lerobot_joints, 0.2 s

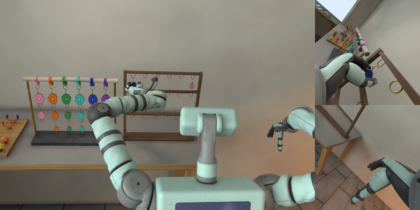R joints 80 147 -38 132 144 -68 43, 386 -358 1024, 0 0 -100, 100 0 0, 81, tips 13 -10 103, 18 89 104, 3 90 105. L joints 137 61 -101 97 73 -115 -128, 716 227 1131, 100 -1 -1, 0 -99 14, 29, tips 13 -19 105, 18 -60 106, 4 -60 105. Torso joints 95. Base. Camera -585 250 1707, 88 -9 -47, -8 -100 6
{"right_j1.pos": 80.4, "right_j2.pos": 147.5, "right_j3.pos": -37.7, "right_j4.pos": 132.2, "right_j5.pos": 143.5, "right_j6.pos": -68.2, "right_j7.pos": 42.5, "right_grip.pos": 100, "right_thumb_x.pos": 12.6, "right_thumb_y.pos": -10.3, "right_thumb_z.pos": 103.3, "right_index_x.pos": 17.8, "right_index_y.pos": 89.0, "right_index_z.pos": 104.3, "right_middle_x.pos": 3.4, "right_middle_y.pos": 89.6, "right_middle_z.pos": 105.3, "left_j1.pos": 137.1, "left_j2.pos": 61.1, "left_j3.pos": -100.8, "left_j4.pos": 97.2, "left_j5.pos": 73.2, "left_j6.pos": -115.1, "left_j7.pos": -127.5, "left_grip.pos": 36, "left_thumb_x.pos": 13.0, "left_thumb_y.pos": -18.7, "left_thumb_z.pos": 104.8, "left_index_x.pos": 17.8, "left_index_y.pos": -59.9, "left_index_z.pos": 106.0, "left_middle_x.pos": 3.7, "left_middle_y.pos": -60.0, "left_middle_z.pos": 105.4, "t1.pos": 95.1, "forward.pos": 0.0, "left.pos": 0.0, "turn_left.pos": 0.0}

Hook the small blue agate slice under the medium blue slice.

{"right_j1.pos": 80.5, "right_j2.pos": 147.5, "right_j3.pos": -37.7, "right_j4.pos": 132.2, "right_j5.pos": 143.5, "right_j6.pos": -68.2, "right_j7.pos": 42.5, "right_grip.pos": 100, "right_thumb_x.pos": 12.6, "right_thumb_y.pos": -10.3, "right_thumb_z.pos": 103.3, "right_index_x.pos": 17.8, "right_index_y.pos": 89.0, "right_index_z.pos": 104.3, "right_middle_x.pos": 3.4, "right_middle_y.pos": 89.6, "right_middle_z.pos": 105.3, "left_j1.pos": 136.7, "left_j2.pos": 61.1, "left_j3.pos": -101.0, "left_j4.pos": 97.5, "left_j5.pos": 73.0, "left_j6.pos": -115.3, "left_j7.pos": -126.8, "left_grip.pos": 36, "left_thumb_x.pos": 13.2, "left_thumb_y.pos": -18.8, "left_thumb_z.pos": 104.8, "left_index_x.pos": 17.7, "left_index_y.pos": -60.0, "left_index_z.pos": 106.0, "left_middle_x.pos": 3.8, "left_middle_y.pos": -60.1, "left_middle_z.pos": 105.4, "t1.pos": 95.1, "forward.pos": 0.0, "left.pos": 0.0, "turn_left.pos": 0.0}
